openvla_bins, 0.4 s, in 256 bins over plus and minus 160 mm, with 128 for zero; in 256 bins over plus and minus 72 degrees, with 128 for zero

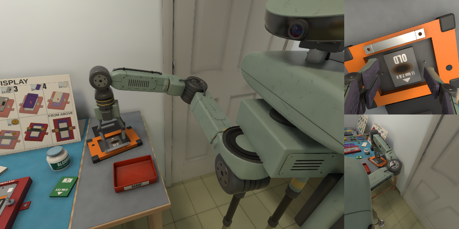R -246 84 688, -1 85 52, -96 14 -24, 68. Base. Camera 495, 1 -85 -52

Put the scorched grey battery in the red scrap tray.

124 128 136 128 106 115 145 128 128 128
